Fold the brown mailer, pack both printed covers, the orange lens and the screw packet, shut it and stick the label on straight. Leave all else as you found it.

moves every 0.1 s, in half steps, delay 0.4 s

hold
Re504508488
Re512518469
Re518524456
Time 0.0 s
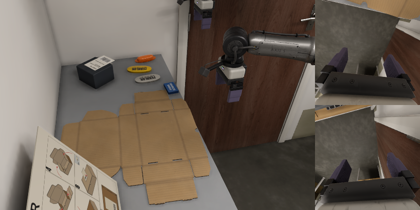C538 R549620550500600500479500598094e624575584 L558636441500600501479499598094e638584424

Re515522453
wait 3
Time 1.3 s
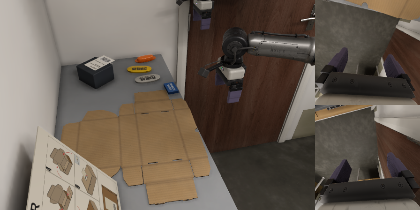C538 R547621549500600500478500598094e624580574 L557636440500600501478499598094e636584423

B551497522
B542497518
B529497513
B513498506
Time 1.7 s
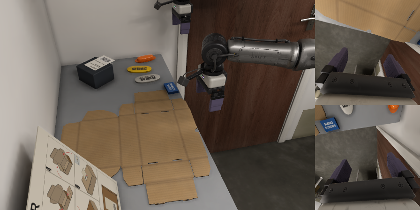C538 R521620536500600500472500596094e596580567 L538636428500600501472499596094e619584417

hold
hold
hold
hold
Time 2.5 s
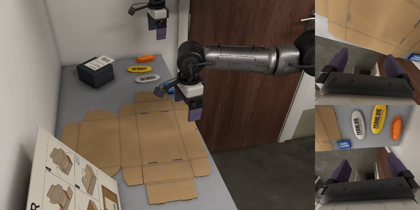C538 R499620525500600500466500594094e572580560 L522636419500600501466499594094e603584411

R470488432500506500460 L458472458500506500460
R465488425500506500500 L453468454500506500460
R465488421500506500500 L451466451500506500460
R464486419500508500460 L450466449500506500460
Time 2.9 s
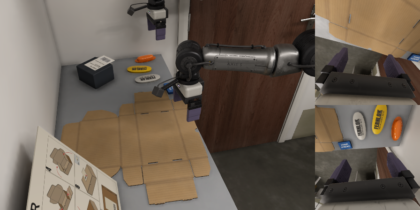C538 R498620522500600500468500595094e571580559 L520635417500600501467499595094e602583411

R465486421500508500460 L451468451500508500460
R465486421500506500460 L451468451500508500460
R465486421500506500460 L451466451498506501460
R465486421498506501460 L451464451498506501462
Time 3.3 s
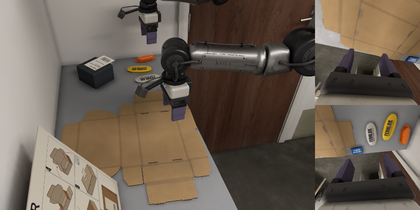C538 R490617506500600500472500596071e562581546 L510628407500600501472499596061e593579405

R465486421498506501461 L451466451500508500500
R465486421501506502500 L451468451500508500500
R463486422501508502500 L450466449500506500500
R466488422500508500500 L453466451500506500500
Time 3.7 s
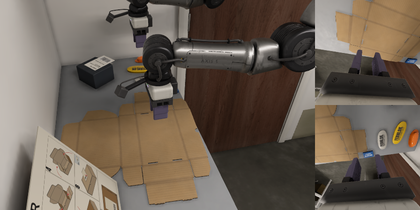C538 R482614488500600500477500597035e552580532 L499621396500600500477500597025e582573399

R471488434 L459472460498506501500
R477490448498504501500 L469480470498504501500
R488496472 L483490484500502500500
hold
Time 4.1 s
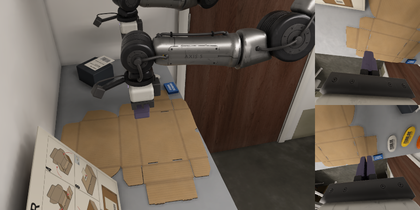C538 R474611471500600500483499598000e543575517 L488613385500600501482499598000e571563394

L501500502
hold
hold
R500504500 L500506500
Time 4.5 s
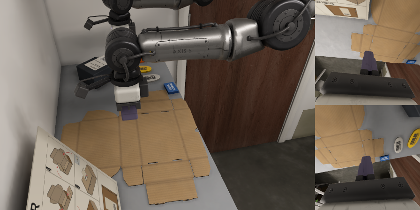C538 R470610461500600500485500599000e538569507 L482610379500600500485500599000e563555391

R500514500e500516500 L500516500e499514498
R500528500e499530498 L500526500e501530497
R502536499e499540498 L502536499e502540499
R500544500e500540500 L500544500e498540501
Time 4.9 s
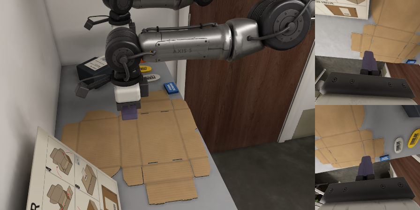C538 R470610461500600500485500599000e538569507 L482610380500600500485500599000e563555391

R500552500e500542500 L500554500e497540502
R501548502e500542500 L500548500e498540501
R500540500e500540500 L500540500e500540500
R500540500e499540498 L500538500e500540500
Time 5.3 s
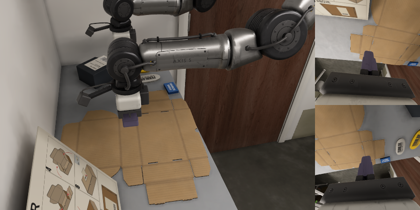C538 R470617461500600500485500599000e538575507 L483617379500600500485500599000e563561391

R500538500e500540500 L500538500e500540500
R500540500e500540500 L500540500e500540500
R500542500e500540500 L500542500e500540500
R500540500e500540500 L500540500e500540500
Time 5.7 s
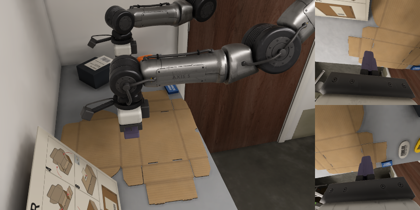C538 R470627462500600500485500599000e538584507 L482627380500600500485500599000e563570391

R500540500e500540500 L500538500e500540500
R500536500e500540500 L500536500e500540500
R500538500e500540500 L500538500e500538500
R500540500e500538500 L500540500e500538500
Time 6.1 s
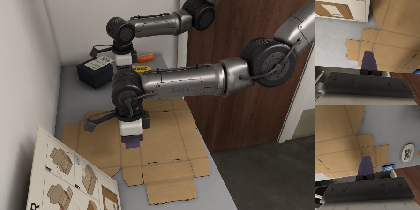C538 R470636462500600500485500599000e538593507 L483636380500600500485500599000e563578391

R500538500e500538500 L500540500e500538500
R500536500e500538500 L500536500e500538500
R500536500e500538500 L500536500e500538500
R500538500e500538500 L500538500e500538500
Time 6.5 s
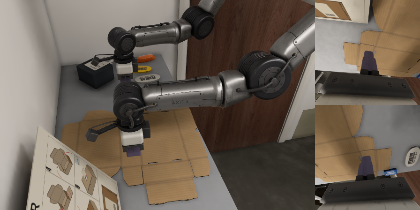C538 R470644462500600500485500599000e538601507 L483644380500600500485500599000e563587391

R500538500e500538500 L500538500e500538500
R500534500e500538500 L500534500e499538498
R500526500e497538499 L500526500e501540497
R500516500e497528499 L499516498e501528497
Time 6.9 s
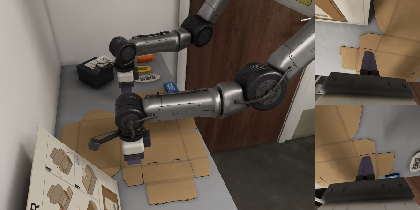C538 R470653462500600500485500599000e538610507 L483653380500600500485500599000e563595391

hold
hold
hold
hold
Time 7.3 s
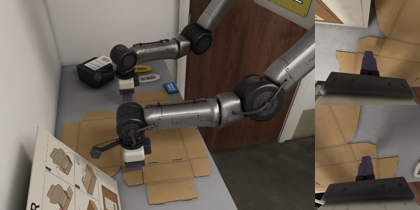C538 R470659462500600500485500599000e538618507 L483659380500600500485500599000e563604391

hold
R496522498 L497522499
R493542497502500499500 L493542500
R494542499 L496542500
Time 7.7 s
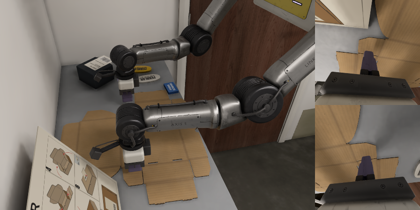C538 R470660462500600500485500599000e538619507 L482660379500600500485500599000e563605391

R497532499 L498532501
R500526500 L500524500
R503520501 L500518500
hold
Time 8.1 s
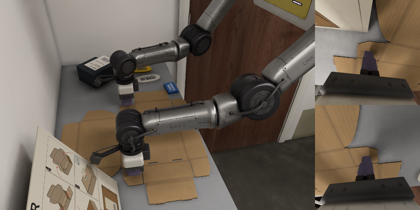C538 R469665461500600501485499599000e537619506 L482665379500600500485500599000e561604392

R501514502
R498514508 L500512507
R495514515 L497512514
R492514521 L494512520
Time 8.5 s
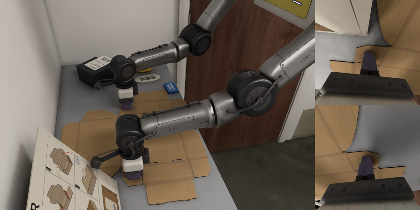C538 R469669461500600500485500599000e537618506 L481669379500600500485500599000e559602393

R491514527 L492512526
R496514524
R502510518 L502510515
R504494514 L505494511
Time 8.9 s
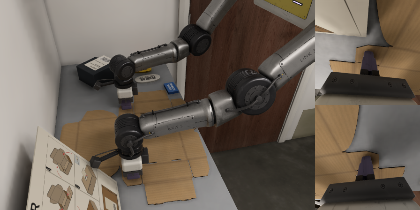C538 R468669461500600500485500599000e537618506 L480669380500600500485500599000e558601394

R504476514 L507476503
R498462523 L505462481
R493462535 L505462459
R494472551 L511472449
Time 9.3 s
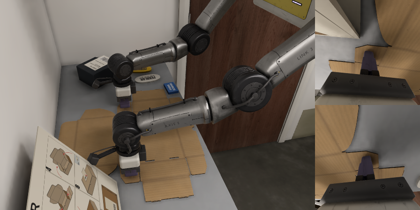C538 R467669464500600500485500599000e536618507 L479669383500600500485500599000e557600395

R494482555 L513482449
R498492534 L508490467
L500496488
R500500500
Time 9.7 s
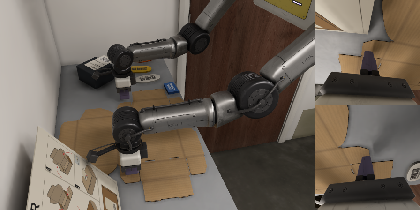C538 R466661470500600500485500599000e537619511 L480661377500600500485500599000e560602392

hold
hold
hold
R500518493 L499520498
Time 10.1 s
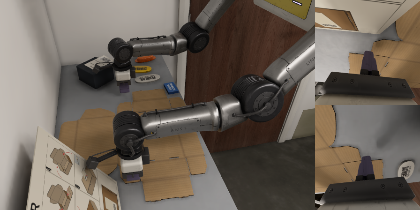C538 R466660477500600500485500599000e537620516 L482659371500600500485500599000e561602388

R500538486 L496538498
R502542487 L496542498
R500536496 L497536499
R500526500 L500526500
R500516500 L500514500
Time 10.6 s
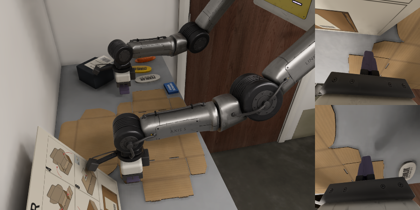C538 R466662476500600501485499599000e537620516 L482663371500600500485500599000e560601388

R499510498 L500510500
R500510500 L500510500
hold
R500510500
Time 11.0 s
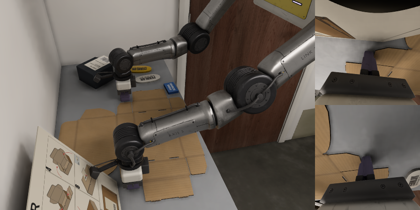C538 R466669474500600501485499599000e537620514 L481669371500600500485500599000e556597390

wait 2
R501506497 L499506503
R500502496 L499502506
R499502491 L498502508
R500502488 L497502511
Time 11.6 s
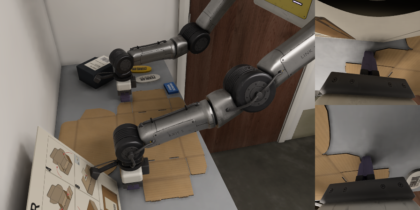C538 R466669474500600500485500599000e537620514 L481669371500600500485500599000e556596390

R503502489 L497502511
R502500492 L499500510
R503490493 L501490509
R504478491 L499478510
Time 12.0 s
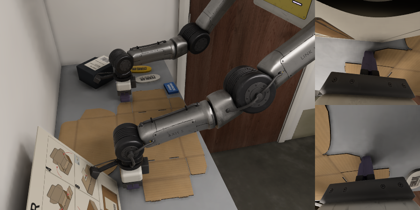C538 R466669474500600501485499599000e537620514 L481669372500600500485500599000e556597390

R503470489 L497472511
R503470486 L497470514
R502470485 L496472517
R503470479 L497472521
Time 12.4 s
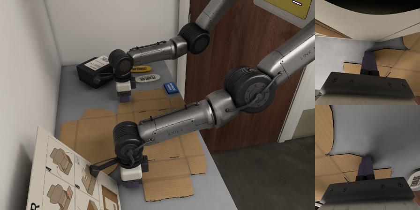C538 R466669473500600501485499599000e537620513 L481669373500600499485501599000e557598391

R505470466 L495470534
R508470453 L494472548
R512482439497500499500 L493484561
R512500432 L491502569
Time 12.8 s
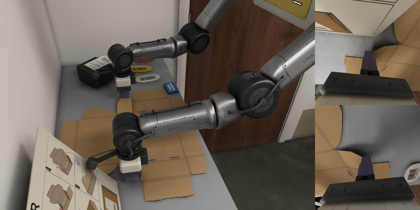C538 R466662471500600501485499599000e537620512 L480662374500600499485501599000e559601390

R513506438 L493508565
R510508440 L492510559500500500500
R509520445 L491520555
R507532451 L493532549
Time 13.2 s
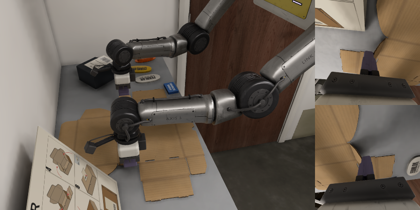C538 R467656463500600501486499599000e536618507 L479656383500600500485500599000e560603393

R506540464 L495540538
R505540474 L497540525
R503524486 L498524513
R501508494
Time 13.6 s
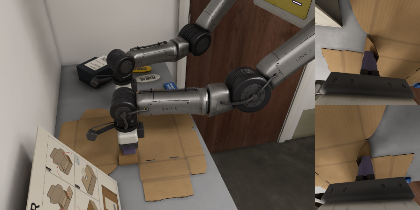C538 R469659450500600501486499599000e535614498 L477659396500600500485500599000e558603400

L500500500
R500500500
hold
R500494500 L501494502
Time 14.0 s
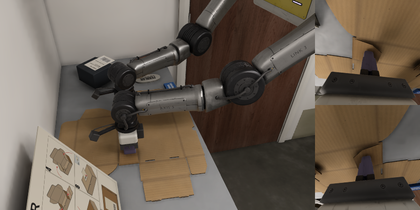C538 R470666444500600501486499599000e535612493 L477666402500600500485500599000e556602405

R501472494 L500472507
R503450489 L499452510
R502442487 L497444511
R502452487500496500540 L506450510
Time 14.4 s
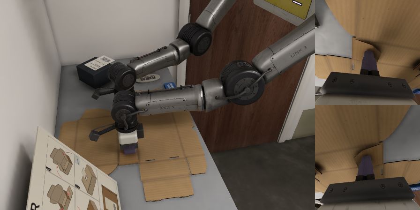C538 R470666443500600500485500599000e535612493 L476666402500600500485500599000e556602405

R504474491500486500540 L533470508
R506492491500476500540 L563490506500504500500
R508502490500470500540 L581500506502514499500
R507502489500466500540 L580500504501526497500
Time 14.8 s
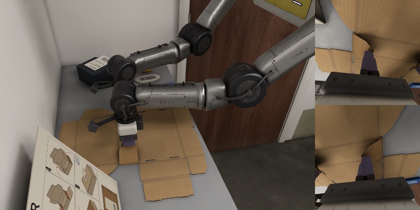C538 R471657442500600500486500599000e535611492 L476657404500600500485500599000e558604405

R506500487500466500540 L563502503499532498500
R506500487500464500540 L547504504500536500500
R508504483500462500540 L538506505502538499500
R511508479500460500540 L535506504501538497500
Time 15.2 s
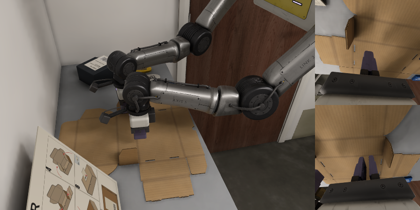C538 R472654439500600500470500595016e534611492 L488653405500600500490500599000e569614402

R513510471500454500540 L533506503499536498500
R515514463500448500533 L533506503500536500500e529508470
R515514460500446500500 L535508504502538499500
R516516462500448500500 L535506507502538499500
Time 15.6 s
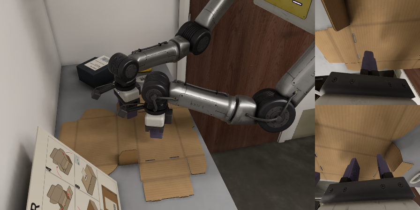C538 R473654436500600500445500583052e533610492 L499653406500600500516500599000e579621398

R513516468500454500500 L535508511500536500500
R509518473500462500500 L536508513500536500500
R507528481500474500500 L538508512500536500500
R504536491500486500500 L538510516502536499500
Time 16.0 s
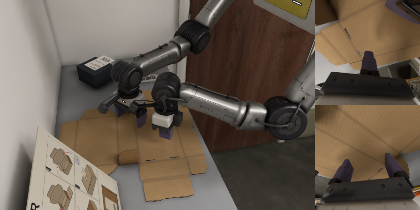C538 R477657429500600500418500557088e533607488 L507654407500600500543500590000e586623392

R502538496 L541512521501538497500
R502534499 L542514526499538498500
R500524500 L543514528500536500500
R500518500 L545516531500536500500
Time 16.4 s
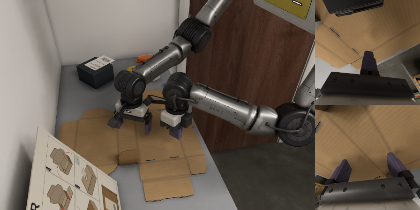C538 R479662423500600501405499531094e532604484 L515656409499600500567501575000e592625388

R500516500 L545516531500536500500
R501520502 L545516531502536499500
L545516531502536499500
L541520529500534500500
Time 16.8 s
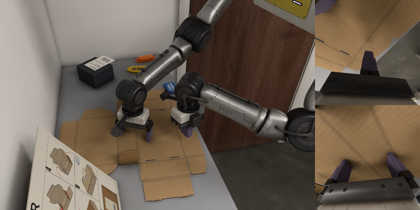C538 R479669422500600501404500529094e532601481 L524659415500600500585500553000e598626384

L527528521500524500500
L515532512500514500500
L506528506
L501520502
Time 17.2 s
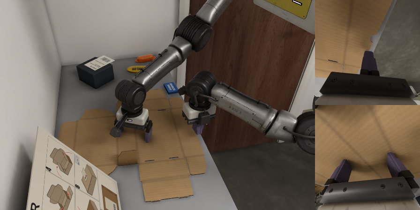C538 R479669422500600500404500528094e532600480 L534662422500600500596500527000e604627382

hold
hold
L497504499
L492502498
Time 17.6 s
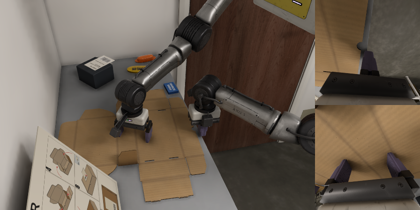C538 R479669422500600500404500528094e532600480 L538669425499600500599501515000e607628382

L487502498
L486502497
L486502497
L488502496
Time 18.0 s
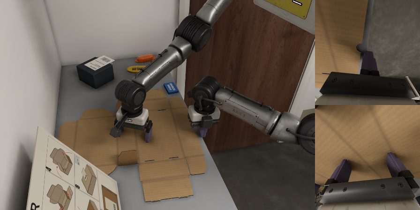C538 R479669422500600500404500528094e532600480 L538669425500600500599500515000e607628382

L493500497
L493496497
L493490497498500501500
L493484497
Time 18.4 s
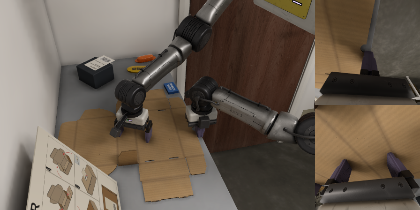C538 R479669422500600500404500528094e532600480 L535669425500600500599500515000e605627382

L493478497
L492472498
L489470497
L485468498
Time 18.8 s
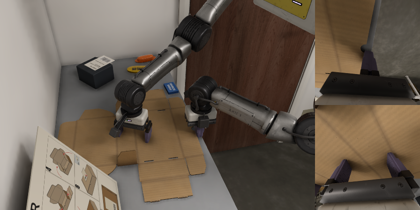C538 R478669422500600500404500528094e532600480 L535668425501600500599499514000e604627382

R508520505501500502500 L472462496
L457460491
R508520505 L444468485
L439484477
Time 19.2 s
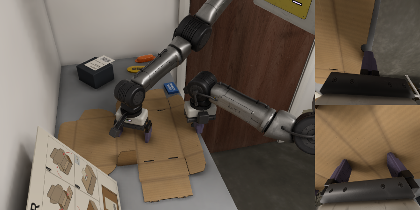C538 R478669422500600500404500529094e532600479 L534664425501600500599499514000e603627382

L439498470e464488503
L452504471
L456512471
L460520470
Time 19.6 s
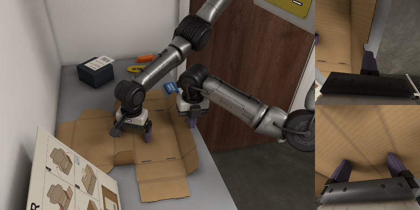C538 R478669422500600500404500528094e532599479 L525656423500600500599500514000e596624382

L471524476
L481522484
L491512494
L500504500
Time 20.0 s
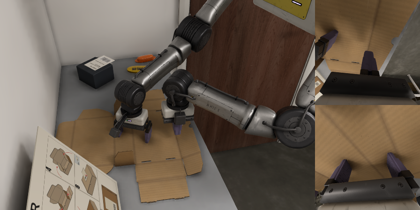C538 R478669422500600500404500528094e532600480 L514658416500600500599500514000e589621382

L503502501
hold
hold
hold
